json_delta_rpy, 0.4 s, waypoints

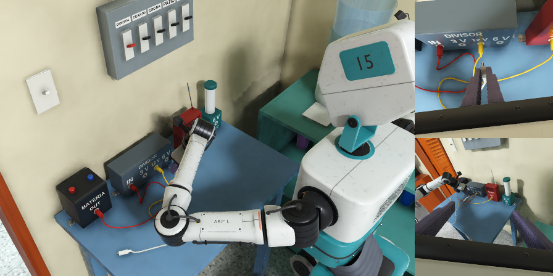R 301 -324 394, 58 71 -39, 60 -70 -39, 128. L 548 220 91, 43 8 -90, 18 -98 -1, 12. Base. Camera -209 812 1111, 52 -52 -68, -69 -72 1

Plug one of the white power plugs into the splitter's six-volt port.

{"right": {"position": {"x": 0.0, "y": 0.0, "z": -0.1}}, "left": {"position": {"x": 42.1, "y": -38.1, "z": -36.7}, "rotation": {"roll": -0.3, "pitch": -0.5, "yaw": -5.8}, "grip": 0.00}, "base": {"forward": -0.1, "left": 0.0, "turn_left": 0.0}}
